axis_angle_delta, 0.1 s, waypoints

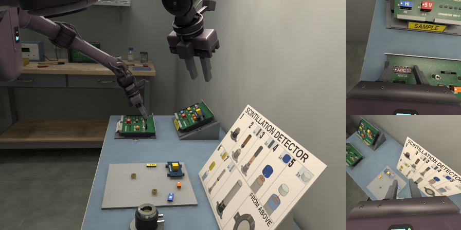R 567 -230 1192, 43 26 -87, 52 -85 1, 31. L 635 469 849, 47 -13 -87, -26 -97 0, 55. Base. Camera 226 -865 1321, 37 87 -32, 93 -38 4

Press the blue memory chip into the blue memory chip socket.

right position: -1.7 0.9 -3.3; rotation: 0.07 -0.06 1.00 7.7
left position: -0.1 -0.1 2.3; rotation: 0.72 -0.28 -0.64 0.8
base: 0.0 0.0 0.0
